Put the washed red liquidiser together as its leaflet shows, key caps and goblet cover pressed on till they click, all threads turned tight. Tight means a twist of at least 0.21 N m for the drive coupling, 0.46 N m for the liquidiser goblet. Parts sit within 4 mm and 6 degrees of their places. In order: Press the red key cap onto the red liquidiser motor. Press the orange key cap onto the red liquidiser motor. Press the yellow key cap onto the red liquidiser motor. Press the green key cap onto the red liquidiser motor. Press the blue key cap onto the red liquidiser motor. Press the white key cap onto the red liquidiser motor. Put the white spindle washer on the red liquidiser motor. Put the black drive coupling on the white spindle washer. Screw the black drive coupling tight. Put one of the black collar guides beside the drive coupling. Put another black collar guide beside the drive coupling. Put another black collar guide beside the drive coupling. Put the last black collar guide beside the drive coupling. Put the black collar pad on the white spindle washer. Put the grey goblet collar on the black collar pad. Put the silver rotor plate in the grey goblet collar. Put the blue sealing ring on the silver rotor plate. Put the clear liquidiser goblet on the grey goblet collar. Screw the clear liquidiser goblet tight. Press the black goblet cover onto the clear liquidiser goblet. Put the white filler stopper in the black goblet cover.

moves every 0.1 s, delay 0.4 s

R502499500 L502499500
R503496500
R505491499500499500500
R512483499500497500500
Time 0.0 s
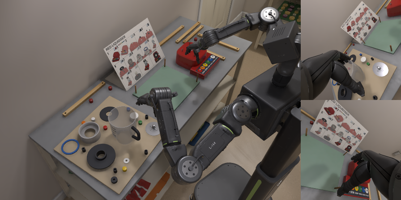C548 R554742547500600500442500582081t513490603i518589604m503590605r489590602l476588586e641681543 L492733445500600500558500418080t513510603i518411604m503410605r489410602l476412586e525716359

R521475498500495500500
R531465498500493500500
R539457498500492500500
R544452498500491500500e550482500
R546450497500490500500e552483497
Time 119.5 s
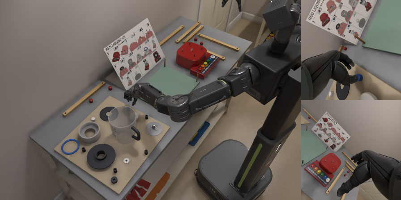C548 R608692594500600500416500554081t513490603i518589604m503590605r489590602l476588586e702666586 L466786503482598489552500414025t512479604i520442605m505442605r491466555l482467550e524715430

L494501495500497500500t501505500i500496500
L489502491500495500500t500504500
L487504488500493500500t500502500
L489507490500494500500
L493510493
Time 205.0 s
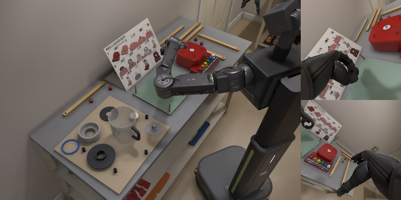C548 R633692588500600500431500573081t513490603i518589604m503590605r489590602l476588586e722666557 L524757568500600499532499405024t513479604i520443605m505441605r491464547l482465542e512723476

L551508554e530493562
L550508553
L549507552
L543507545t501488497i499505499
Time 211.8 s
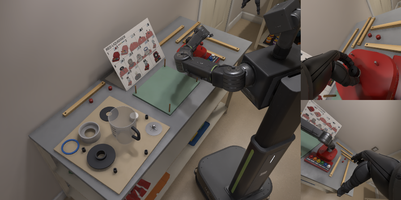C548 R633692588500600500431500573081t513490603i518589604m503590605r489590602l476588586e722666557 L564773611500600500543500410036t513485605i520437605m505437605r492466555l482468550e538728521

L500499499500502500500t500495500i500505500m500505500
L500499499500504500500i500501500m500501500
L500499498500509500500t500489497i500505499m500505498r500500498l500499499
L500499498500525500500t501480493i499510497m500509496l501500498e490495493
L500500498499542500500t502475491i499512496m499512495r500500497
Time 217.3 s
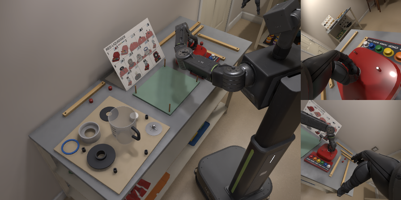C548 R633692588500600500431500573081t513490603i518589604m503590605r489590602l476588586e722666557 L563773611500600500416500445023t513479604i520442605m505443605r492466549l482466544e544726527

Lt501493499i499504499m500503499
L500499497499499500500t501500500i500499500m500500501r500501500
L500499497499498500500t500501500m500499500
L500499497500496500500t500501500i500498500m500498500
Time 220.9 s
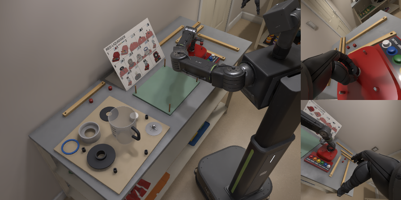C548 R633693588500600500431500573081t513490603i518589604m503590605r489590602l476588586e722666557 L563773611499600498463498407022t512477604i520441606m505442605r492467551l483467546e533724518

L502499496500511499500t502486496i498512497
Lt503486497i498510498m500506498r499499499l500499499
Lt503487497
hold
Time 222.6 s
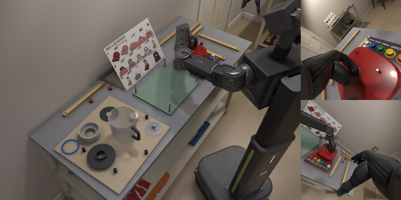C548 R633692588500600500431500573081t513490603i518589604m503590605r489590602l476588586e722666557 L563773611498600499438498421034t511483604i520437606m504437605r492466549l482467544e535725520

L501498500502445500500r500500502l500500502e517500516
L500498500502464500500i500501500
hold
hold
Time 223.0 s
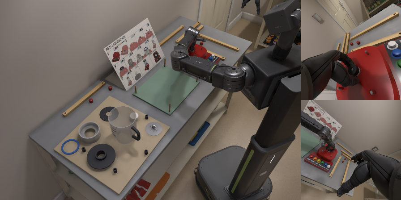C548 R633692588500600500431500573081t513490603i518589604m503590605r489590602l476588586e722666557 L563774610500600498495498400036t512485604i520436605m505436605r492466554l482467548e533723518

L500499499500498501500
hold
L500499499
Lt500498500i500502500m500503500
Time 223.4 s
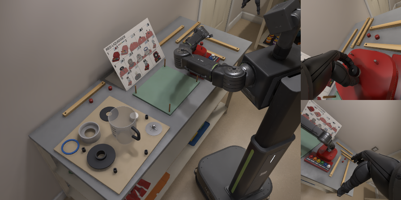C548 R634692588500600500431500573081t513490603i518589604m503590605r489590602l476588586e722666557 L564773610500600500541500409036t512485604i520436605m505436605r492466555l482467550e537723522

Lt500495500i500504500m500505500
L500500498500501500500i500504500m500505500
L500500498500502500500t500496500i500504500m500505500
Lt500499500i500499500m500501500
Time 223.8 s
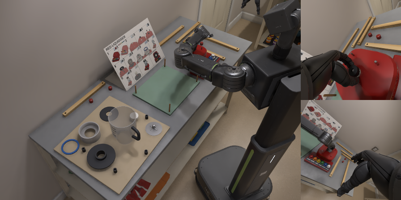C548 R633692588500600500431500573081t513490603i518589604m503590605r489590602l476588586e722666557 L564773611500600500543500410035t512485604i520437605m505436605r492466556l482467550e537722522

L500499498500504499500t501495499i500503500m500503499r500500499l500500499
L500499498500509499500t502485496i499507498m500507497r500500498l501500498
L500499499500525500500t502479493i499511497m499511496r500500497
L500500499499542500500i499511497l501500498
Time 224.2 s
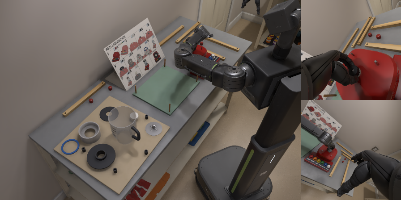C548 R633692588500600500431500573081t513490603i518589604m503590605r489590602l476588586e722666557 L563773611499600500542500409027t512480604i520440605m505441605r492466556l482467550e537722522

L500499498500555500500t502480493i499512497m500512496r500500498l501500498
L500499498500561499500t502479493i498513497r500500498
L500499498501563499500t502478492i498514496m500513495r500500498l500500498
L501499498501564499500r500500498l500500498
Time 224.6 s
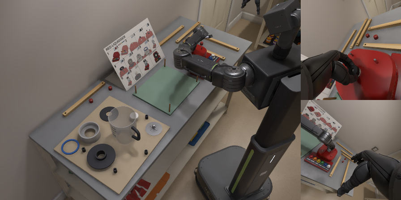C548 R633692588500600500431500573081t513490603i518589604m503590605r489590602l476588586e722666557 L563773610500600500533500406023t513477604i520441605m505442605r492466554l482467549e536723521

L501499498501564499500r500500498
L501499498501561499500
L502499498501545498500t503479493i499514497r500499498l500499498
L502499497
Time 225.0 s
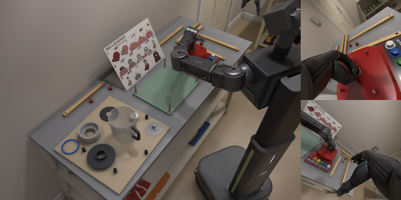C548 R633692588500600500431500573081t513490603i518589604m503590605r489590602l476588586e722666557 L563773611499600498463498407022t512476604i520440605m505442605r492466551l483467546e534724519

Lt503480493i499512497m500511496
Lt503481494i499510497m500510497r500499499l500499499
L501499496500501501500t503484495i499509498m501508497
Lt503486496i499508498
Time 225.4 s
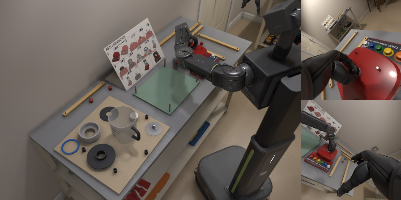C548 R634692588500600500431500573081t513490603i518589604m503590605r489590602l476588586e722666557 L563773611499600500419499442022t512477604i520441605m504442605r492466549l482467545e542725525

L501499497t503487496m501508497r499499499l500499500
Lt503488497m500507498
Lt503486496m500508497
Lt504482495i498510498m500510497
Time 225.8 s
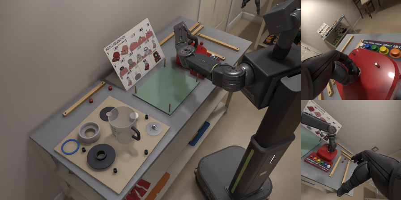C548 R633692588500600500431500573081t513490603i518589604m503590605r489590602l476588586e722666557 L563773611500600500414501449023t511477604i520441605m505442605r492465548l482465543e544725527

Lt502491498i499505499m500505499
L501499496499499500500t500501500i501500500m501500500
L501499496499498500500i501499500m500499500
L500499497499496500500t500501500i500498500m500498500
L500500497500485501500t501502500i500498500m500498500
L499500498500467501500t501502500i500497500m500498500e473498479
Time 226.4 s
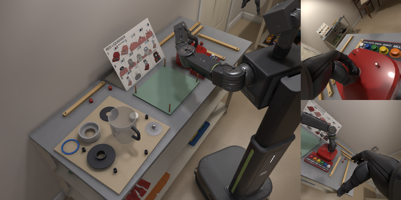C548 R633692588500600500431500573081t513490603i518589604m503590605r489590602l476588586e722666557 L563773611500600500414500449024t511478604i520441605m505442605r491464547l482465543e545725527

L500500498500450501500t501504500i500497500m500496500
L500499498501440500500t500503500i500498500m500497500
L502499497501437499500t501503500r500501504l500502502
L502498498502436499500
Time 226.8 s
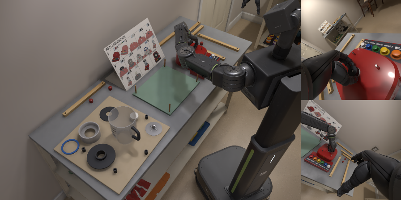C548 R634692588500600500431500573081t513490603i518589604m503590605r489590602l476588586e722666557 L563773611500600499418499442029t511481604i520439605m505439606r491464547l482465543e543725526

L502499499502436499500
L501498500502435500500r500501502l501501502
L501498500502445500500r500501503l501501502
L500498500502464501500l501500504
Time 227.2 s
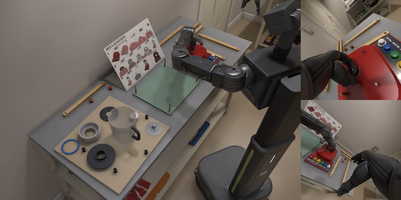C548 R633692588500600500431500573081t513490603i518589604m503590605r489590602l476588586e722666557 L563774610499600498469498405035t512484604i520436605m505436606r491465549l482466544e533722519

Lr500501502
Lr500500502
L500499498500498500500l500500501
Ll500500501
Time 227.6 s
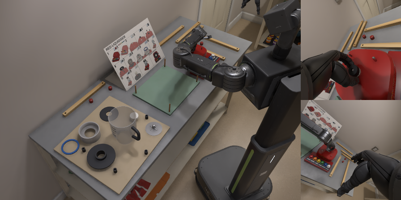C548 R633692588500600500431500573081t513490603i518589604m503590605r489590602l476588586e722666557 L563773611500600500538500408036t512485604i520436605m505436606r491466553l482467547e536721522

Lr500500501
hold
Lt500498501i500503500m500504500
L500500499500501500500t500496501i500505500m500506500
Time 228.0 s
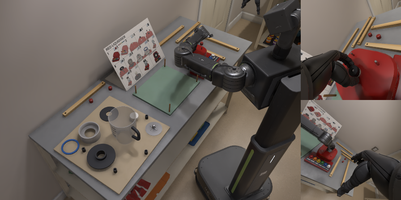C548 R633692588500600500431500573081t513490603i518589604m503590605r489590602l476588586e722666557 L563773610500600500543500410036t512485604i520436605m505436606r491466555l482467549e537721522

Lt500496500i500505500
L500500499500502500500t500494500i500505500m500505500
L500499498500502500500t501494499i499503500m500503499r500500499
L500499498500504500500t502486496i499507498m500507497r500500498l500500498
L500499498500509500500t502478492i498512496m500511495r500500497
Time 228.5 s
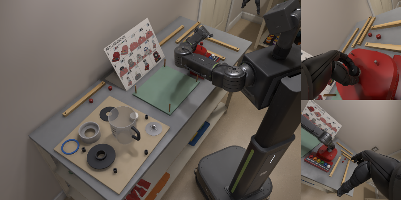C548 R633692588500600500431500573081t513490603i518589604m503590605r489590602l476588586e722666557 L563773611500600500543500410029t512482605i520440606m505440606r491466556l482467550e537721522

L500499498500525500500l501500498
L500499498500542500500t502479493i498513497m499511496r500500498l501499498e487497489
L500499498500555499500t502478492i498513496r500500498
L500499498500561499500r500500498l500500498
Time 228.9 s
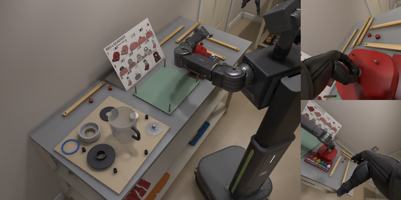C548 R633692588500600500431500573081t513490603i518589604m503590605r489590602l476588586e722666557 L563773611500600500539500408023t513478604i520441605m505442605r491466554l482467548e536721522

L500499498500563499500t502480493r500500498l500500498
L500499499501564499500
L500499498501564499500t502481494r500500498l500500498
L501499498501561499500
